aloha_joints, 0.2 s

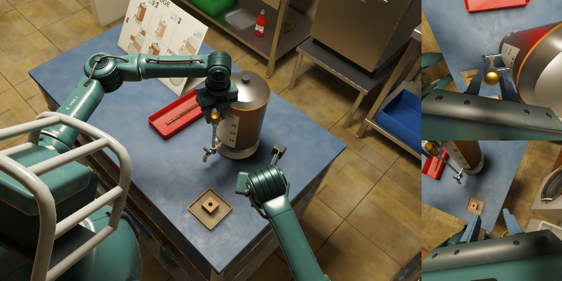R joints 92 41 -68 115 -93 90 35, 452 -99 321, 33 26 -91, 62 -78 1, 49. L joints 98 31 -90 74 95 -96 -64, 554 183 250, 0 1 -100, 96 -29 0, 37. Torso joints 492. Base. Camera 75 -329 1120, 39 43 -82, 77 -64 3
[1.713, 0.541, -1.573, 1.293, 1.661, -1.676, -1.111, 0.34, 1.608, 0.723, -1.195, 2.003, -1.631, 1.568, 0.603, 0.45, 0.492, 0.000, 0.000, 0.000]

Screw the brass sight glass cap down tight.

[1.721, 0.539, -1.591, 1.289, 1.674, -1.669, -0.625, 0.34, 1.607, 0.723, -1.195, 2.004, -1.632, 1.567, 0.603, 0.45, 0.492, 0.000, 0.000, 0.000]
